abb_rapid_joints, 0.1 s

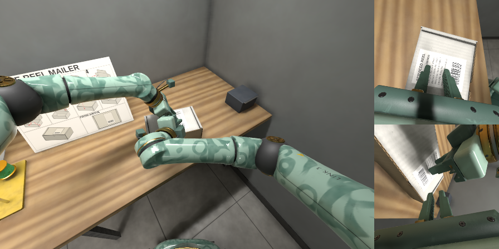R joints 64 -1 -88 94 50 -141 42, 512 30 141, 83 -25 -50, 54 17 82, 12. L joints 93 23 -109 71 123 -48 -22, 598 58 93, 15 -48 -86, -95 -31 0, 28. Torso joints 314. Base. Head 0 50. Camera 153 0 566, 64 0 -77, 0 -100 0
T_ROB_R: MoveAbsJ [63.5,-1.0,-87.7,93.8,50.1,-140.5,41.8], vmax, fine, tool0;
T_ROB_R: g_MoveTo 12.3;
T_ROB_L: MoveAbsJ [92.8,23.2,-109.0,71.3,122.8,-48.5,-21.6], vmax, fine, tool0;
T_ROB_L: g_MoveTo 27.8;
Set_torso [314.5];
Set_base [0.0,0.0,0.0];
Set_head [0.1,49.9];

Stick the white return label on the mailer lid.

T_ROB_R: MoveAbsJ [65.7,7.2,-86.2,101.3,52.4,-140.4,40.6], vmax, fine, tool0;
T_ROB_L: MoveAbsJ [95.9,25.1,-111.8,79.0,118.9,-45.6,-15.3], vmax, fine, tool0;
Set_head [0.2,49.9];
